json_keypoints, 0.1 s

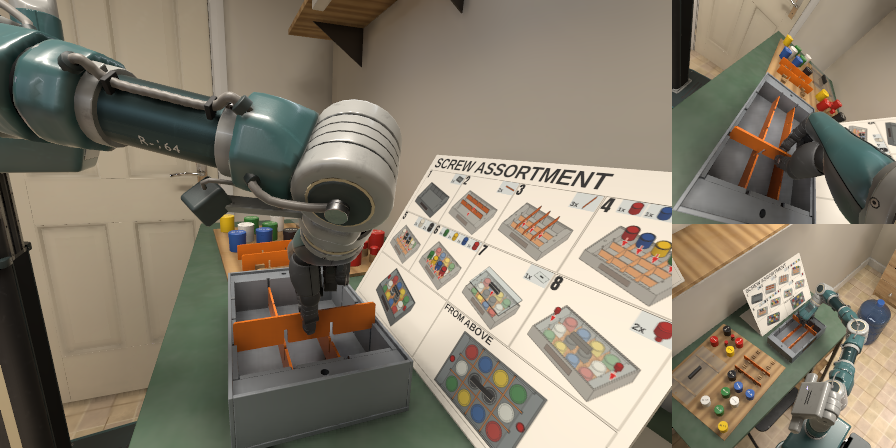R 404 -559 958, 3 6 -100, 21 98 7, 0, tips 15 40 124, 16 53 125, 7 45 63, -10 43 56, -22 41 51. Base. Camera 284 -881 1162, 42 88 -25, 91 -42 3
{"arm": {"points": [400.5, -566.3, 1077.5, 402.3, -568.4, 957.1, 406.5, -548.9, 958.5], "thumb": [15.0, 40.1, 124.3], "index": [16.4, 53.4, 125.3], "middle": [6.7, 45.4, 62.9], "ring": [-9.7, 43.4, 55.6], "little": [-21.9, 41.4, 50.7]}, "base": [0.0, 0.0, 0.000]}

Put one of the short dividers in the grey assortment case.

{"arm": {"points": [401.8, -566.8, 1076.5, 402.9, -569.2, 956.1, 407.0, -549.7, 957.5], "thumb": [16.0, 47.8, 121.2], "index": [17.5, 45.7, 122.8], "middle": [6.7, 44.9, 63.0], "ring": [-9.9, 42.8, 55.6], "little": [-21.4, 41.0, 51.6]}, "base": [-0.2, -0.2, 0.000]}
